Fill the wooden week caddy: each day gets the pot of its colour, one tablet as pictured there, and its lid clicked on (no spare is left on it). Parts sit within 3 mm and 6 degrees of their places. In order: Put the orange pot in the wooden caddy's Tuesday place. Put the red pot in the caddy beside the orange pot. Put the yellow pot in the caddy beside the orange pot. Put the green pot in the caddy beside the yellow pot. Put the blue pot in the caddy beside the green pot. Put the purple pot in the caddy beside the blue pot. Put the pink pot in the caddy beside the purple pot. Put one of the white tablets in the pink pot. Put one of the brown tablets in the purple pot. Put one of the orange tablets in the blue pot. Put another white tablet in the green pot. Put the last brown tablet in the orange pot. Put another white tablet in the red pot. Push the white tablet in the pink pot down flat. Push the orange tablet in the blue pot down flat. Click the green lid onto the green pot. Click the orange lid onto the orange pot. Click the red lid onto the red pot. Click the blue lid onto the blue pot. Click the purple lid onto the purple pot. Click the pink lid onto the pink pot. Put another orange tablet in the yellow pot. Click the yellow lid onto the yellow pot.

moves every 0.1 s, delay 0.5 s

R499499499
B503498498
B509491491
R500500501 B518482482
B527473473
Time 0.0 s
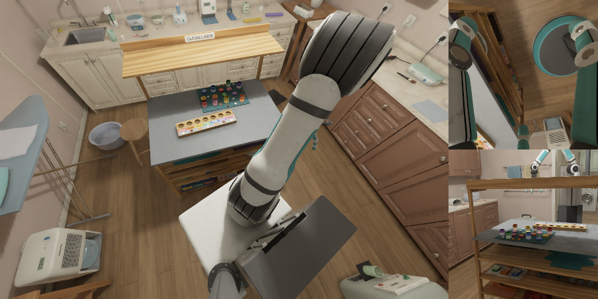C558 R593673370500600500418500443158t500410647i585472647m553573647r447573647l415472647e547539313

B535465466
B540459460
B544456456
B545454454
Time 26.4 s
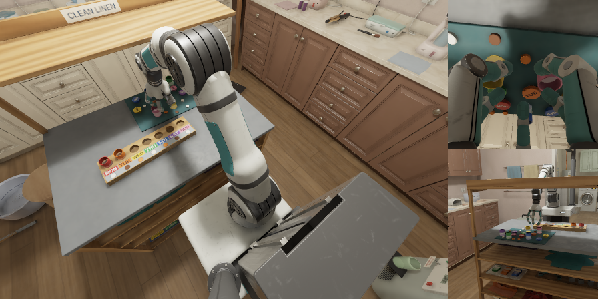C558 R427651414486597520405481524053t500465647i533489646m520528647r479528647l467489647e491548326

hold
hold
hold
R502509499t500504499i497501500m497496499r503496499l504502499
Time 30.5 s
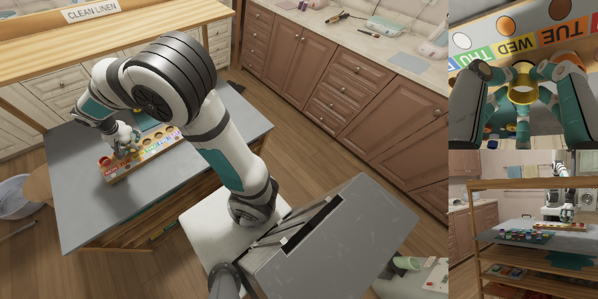C558 R400654349494598520416484553033t500474646i525492646m515519646r486520646l477492646e484540300

Rt500507497i491502496m494493496r505493497l509503496
R501501500t500502499i497501499m498497499r502498499l503501499
R501504500t500499500i501500500m500501500r500501500l499500500
R502504500
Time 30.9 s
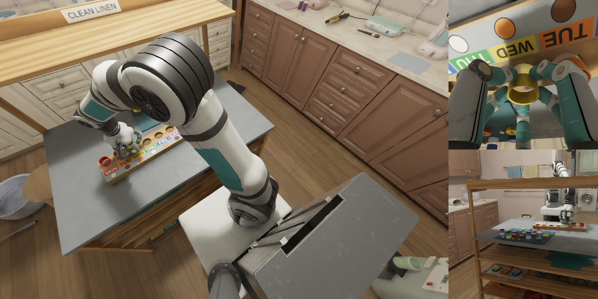C558 R400655349494598520416485553033t500475646i525492646m514519646r485520646l477492646e483541301

R502502500t500499500i501500500m500501500r500500499
Rt500499500m500501500r499500500l499500500
Rt500497500i503499500m502502500r498502500l497499500
R501497500t500494500i506498500m505507500r495507500l492498500
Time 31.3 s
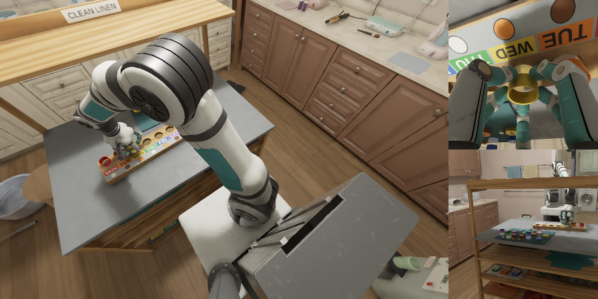C558 R400657349495598520416485553035t500474646i525492646m515520647r485521647l476491646e483541301

R501493500t500494500i506498500l493498500
R501486500r497504500
R501480499
R501480499
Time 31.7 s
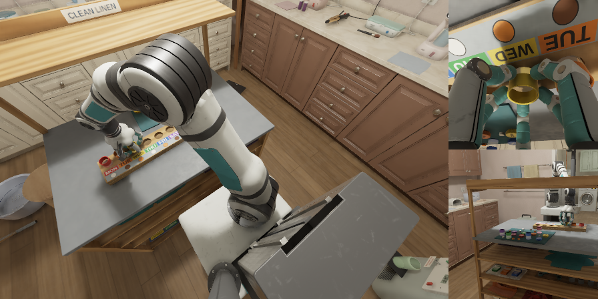C558 R400657349494598520416485553039t500472646i527491646m515522647r484522647l475491646e482541301

R502485502
R507490512499501500500
R513493523498502500500
R519496534497503500500
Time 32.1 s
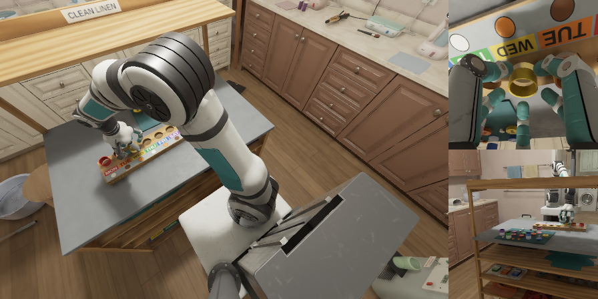C558 R400652349494598520416485553052t500466646i532490646m520528647r480527647l468489646e485540300

R522498541497504500500
R525501547497504499500
R526502549496505499500
R526503550496505500500
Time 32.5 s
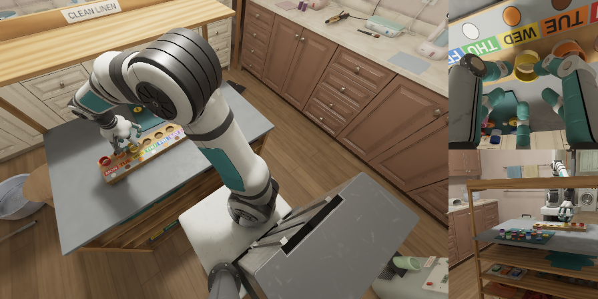C558 R403648354495598518417485554052t500466646i533490646m520528647r480527647l468489646e487539301

R527505550497505500500
R528506550497505500500
R528507549497505499500
R527509549497504499500
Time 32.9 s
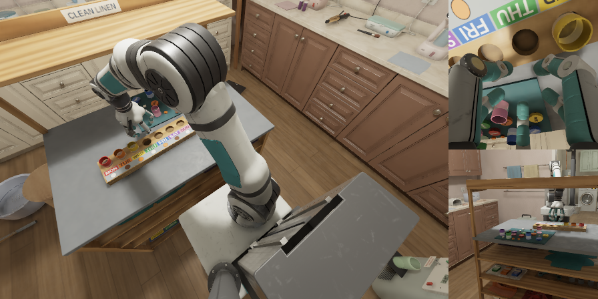C558 R412648373496599513421489560052t500466646i533490646m520528647r480527647l468489646e488541309

R526511549496504499500
R524513548496504499500
R522515545497504499500
R519514539498504499500
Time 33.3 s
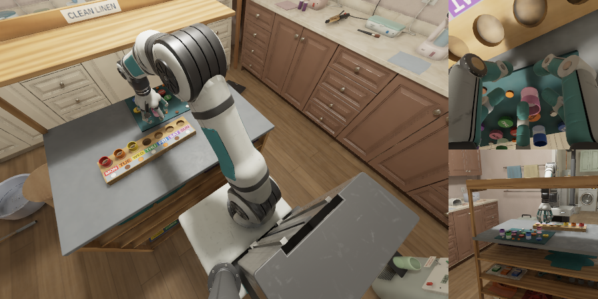C558 R424651394498600508425493566052t500466646i533490646m520528647r480527647l468489646e488546321

R516512531498503499500
R509507517
R504502506
hold
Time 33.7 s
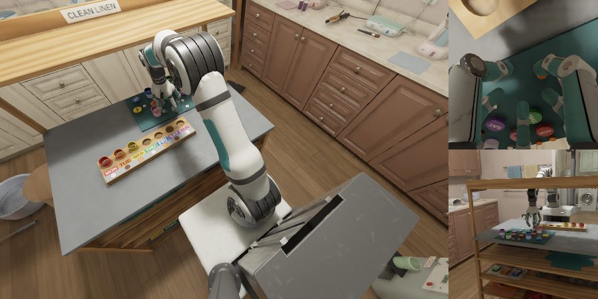C558 R434657414499600502429498570052t500466646i533490646m520528647r480527647l468489646e487556334

hold
R500499499
hold
R500499499
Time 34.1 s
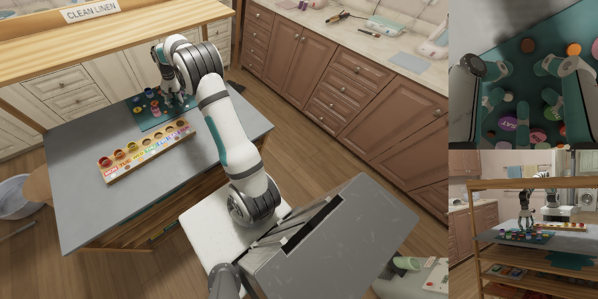C558 R438661422500600499431501572052t500466646i533490646m520528647r480527647l468489646e487562341

R500499499
R500499499
hold
hold
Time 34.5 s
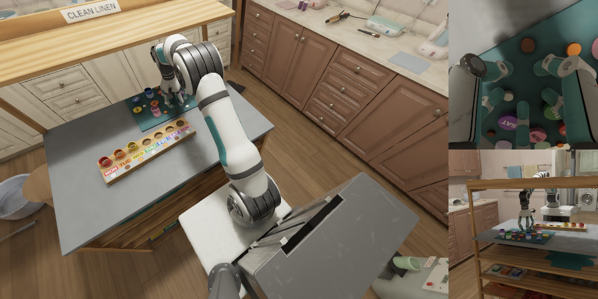C558 R438661422500600500431500572052t500466646i533490646m520528647r480527647l468489646e487562341

R501506499
R501513499500501501500
R501514500
R502509500
R501506500
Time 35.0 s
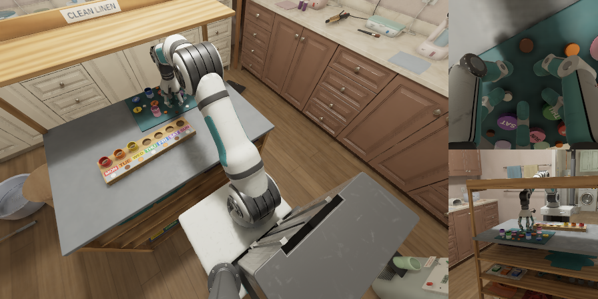C558 R437661422500600500431500572052t500466646i533490646m520528647r480527647l468489646e487562341

R502507499r500501500
R503507498
R505508498
R510508496l499500501
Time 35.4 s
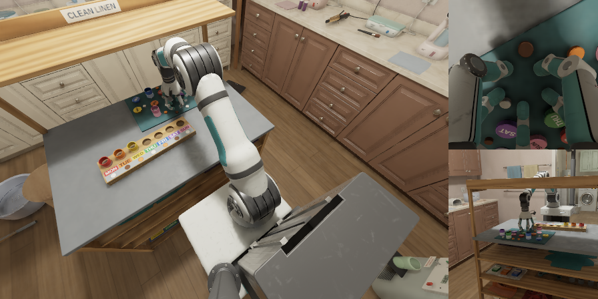C558 R437665422500600500432500573052t500466646i533490646m520528647r480527647l468489646e487563342

R515508495t500499501m500499500l499500501
R521508493
R523508493t500497501i500498500m497494499
R523508492i500499500m493488498l497498501
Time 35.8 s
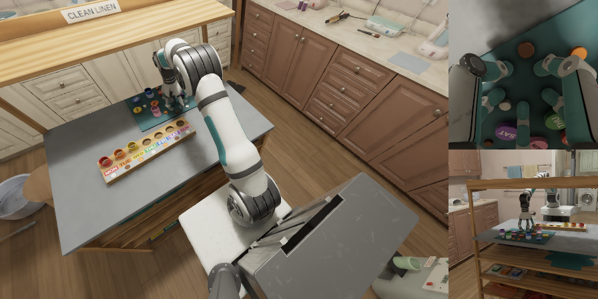C558 R437666423499600500432499573052t500466646i533490646m520528647r480528646l468489646e487563342

R520508493t500496501m491485497
R517508493t500495502m490483497l496497502
R513508495t500500501i497501499m496493497r502497499l502499500
R509508496t500507498i492503498m495492497r505493498l506500499
